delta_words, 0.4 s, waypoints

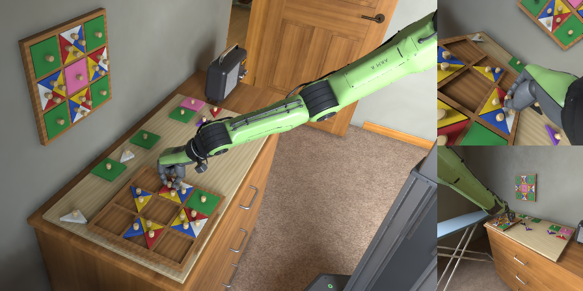R -52 751 779, -3 100 3, -94 -4 34, 3, tips 15 34 124, 16 60 126, 7 44 72, -10 40 64. Base. Camera 802, 7 61 79, 99 -11 0

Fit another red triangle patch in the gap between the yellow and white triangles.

R left 1 down 4 away 1 tipaway 0 close 3t500503499i500497499m500500500r500500500 B500500500
